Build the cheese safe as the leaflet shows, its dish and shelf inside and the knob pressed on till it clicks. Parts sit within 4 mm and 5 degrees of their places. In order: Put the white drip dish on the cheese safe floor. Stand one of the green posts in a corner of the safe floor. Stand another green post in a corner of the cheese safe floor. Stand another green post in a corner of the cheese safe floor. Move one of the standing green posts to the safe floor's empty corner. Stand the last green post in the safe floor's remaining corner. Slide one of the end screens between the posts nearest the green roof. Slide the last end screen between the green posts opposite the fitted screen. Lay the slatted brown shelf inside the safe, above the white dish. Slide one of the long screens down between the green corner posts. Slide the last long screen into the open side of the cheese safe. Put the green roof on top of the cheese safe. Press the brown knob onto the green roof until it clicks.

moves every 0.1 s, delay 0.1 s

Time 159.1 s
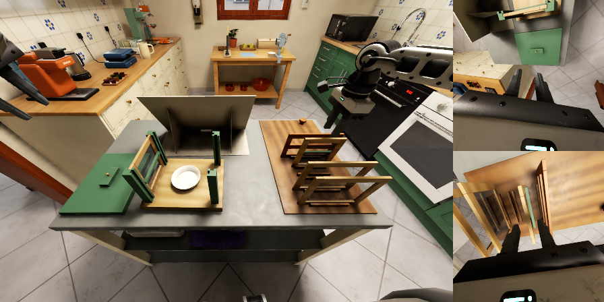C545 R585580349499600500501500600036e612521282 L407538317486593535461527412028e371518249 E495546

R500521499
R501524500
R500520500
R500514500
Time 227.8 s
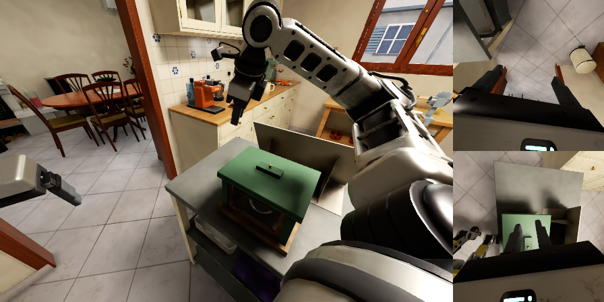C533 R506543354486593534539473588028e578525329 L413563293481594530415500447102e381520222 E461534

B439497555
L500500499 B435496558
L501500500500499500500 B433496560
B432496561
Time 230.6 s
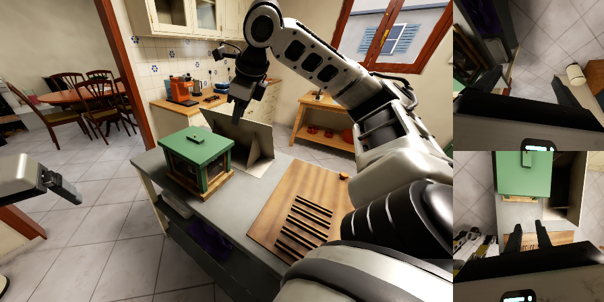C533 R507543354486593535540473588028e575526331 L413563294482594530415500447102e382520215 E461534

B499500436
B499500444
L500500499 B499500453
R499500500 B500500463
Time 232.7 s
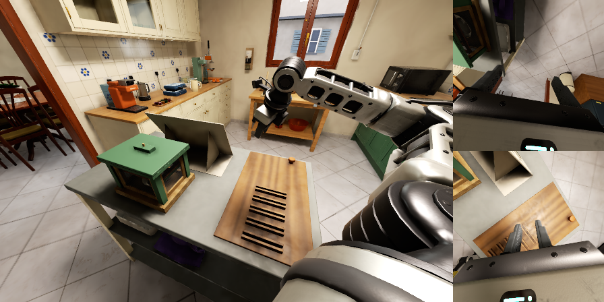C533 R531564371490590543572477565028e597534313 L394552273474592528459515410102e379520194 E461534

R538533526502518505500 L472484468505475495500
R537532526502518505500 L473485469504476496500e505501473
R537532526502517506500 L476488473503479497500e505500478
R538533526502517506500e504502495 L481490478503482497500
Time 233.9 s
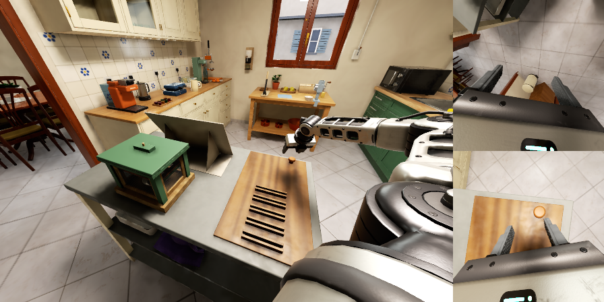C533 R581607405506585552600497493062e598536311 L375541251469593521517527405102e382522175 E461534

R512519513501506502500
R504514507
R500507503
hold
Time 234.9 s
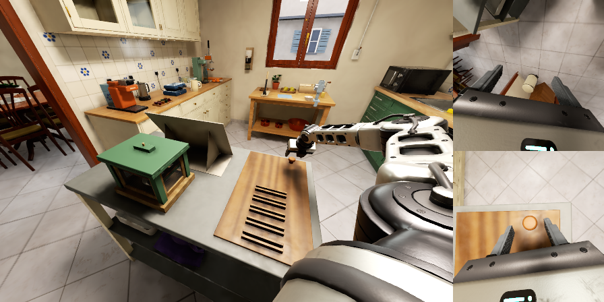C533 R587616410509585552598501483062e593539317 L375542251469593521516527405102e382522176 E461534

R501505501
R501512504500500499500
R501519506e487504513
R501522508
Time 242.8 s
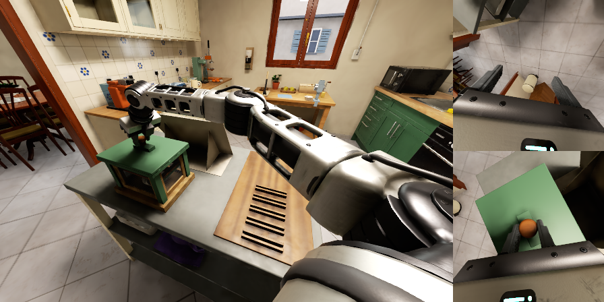C533 R419573377459585533560499580034e508530333 L375541251469593521517527405102e382522176 E461534

hold
hold
R500502500
R500505500
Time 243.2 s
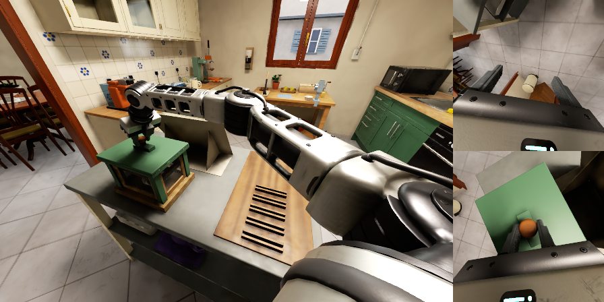C533 R418574377459585532561499580034e508530333 L375541251469593521516527405102e382522176 E461534

R500508500
R500511500500500499500
R500514500
R500515500
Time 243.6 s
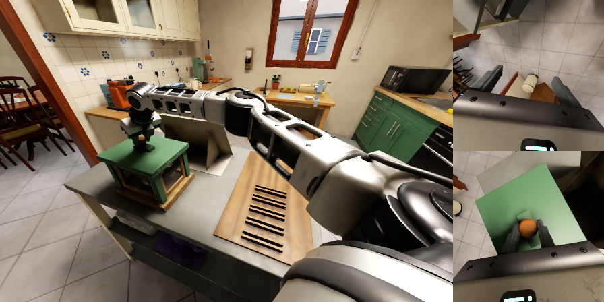C533 R418574377458584533561499580034e508531333 L375541251469593521516527405102e382522176 E461534

hold
hold
R500511501
R500507500
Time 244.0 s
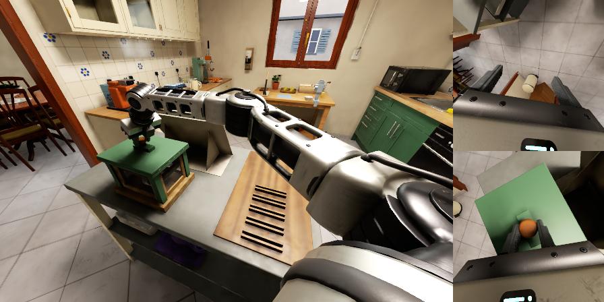C533 R418574377457584533561499580034e509531333 L375541251469593521516527405102e382522176 E461534

R500502500
R500497500
R500496500
hold
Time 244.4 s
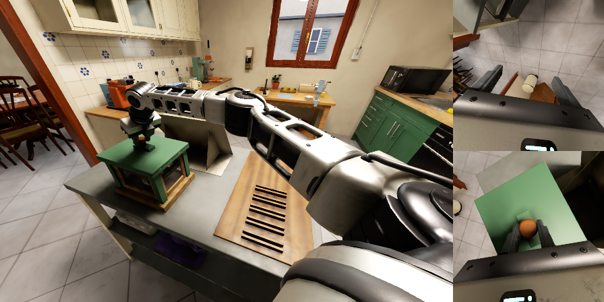C533 R419574376459585532561499580034e509531333 L375541251469593521517527405102e382522175 E461534

R500496500
hold
R500498500
hold
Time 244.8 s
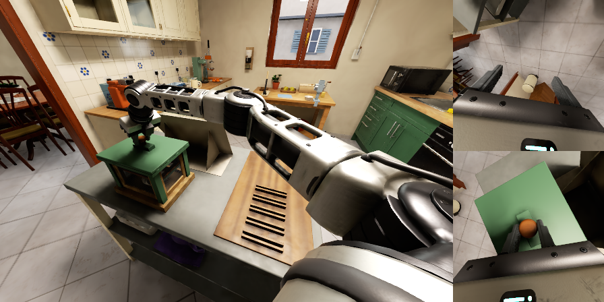C533 R419573377459585532561499580034e508530332 L375541251469593521516527405102e382522175 E461534

hold
R500501500
R500503500500500500524
hold
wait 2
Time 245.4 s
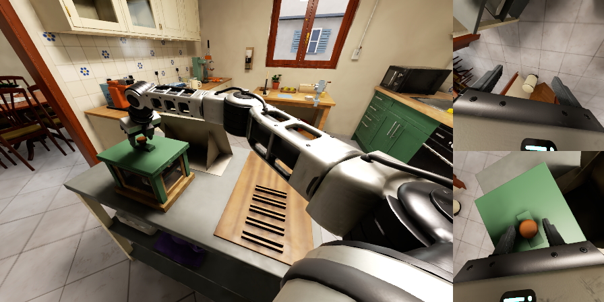C533 R418574377459585532561499580058e508531332 L375541251469593521516527405102e382522176 E461534

R501500500
R503495498e505493501
R505488496
R509479494
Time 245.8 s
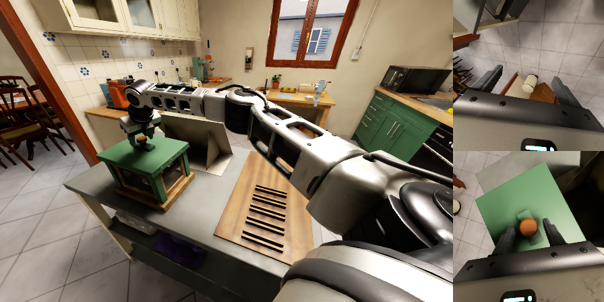C533 R419572376459585533560498580058e509529333 L375541251469593521517527405102e382521176 E461534

R513473490
R521473486
R529476482
R537478479
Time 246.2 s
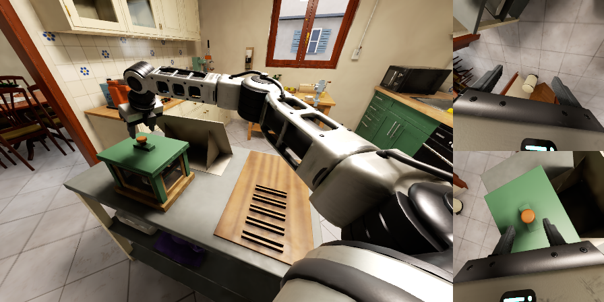C533 R426561371459585533561498580058e517523335 L375540251469593521516527405102e382521176 E461534

R541479476e545488507
R539482477e541489504
R532486481e532492501
R520492489
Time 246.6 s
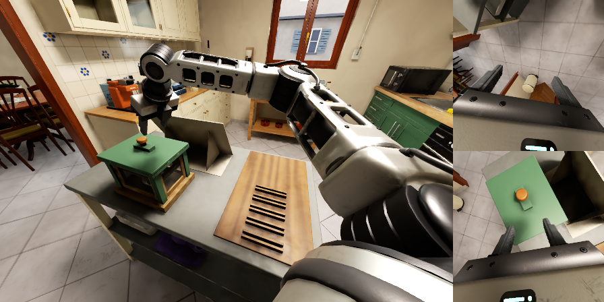C533 R443553361459585533561498580058e534519338 L375541251469593521516527405102e382522176 E461534

R509497495
hold
hold
hold
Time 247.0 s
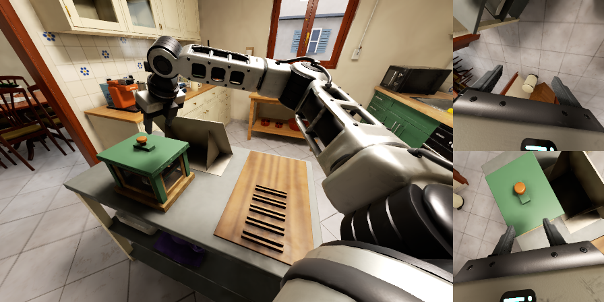C533 R447551359459585533561499580058e540518338 L375541251469593521517527405102e382521176 E461534

hold
hold
hold
hold
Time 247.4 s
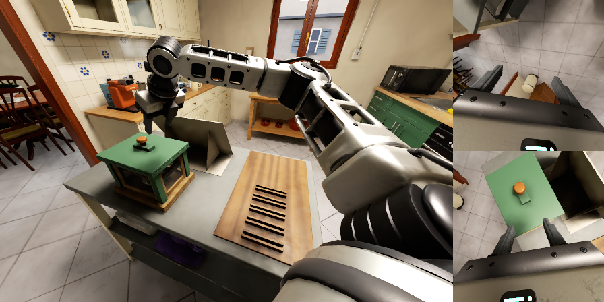C533 R446551359459585532561499580058e540518338 L375541251469593521516527405102e382521176 E461534

hold
hold
hold
hold
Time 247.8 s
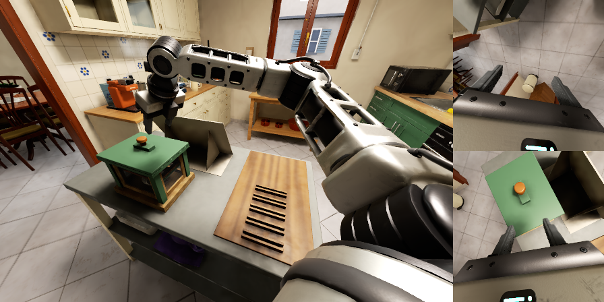C533 R446551359459585532561499580058e540518338 L375541251469593521516527405102e382521176 E461534

done
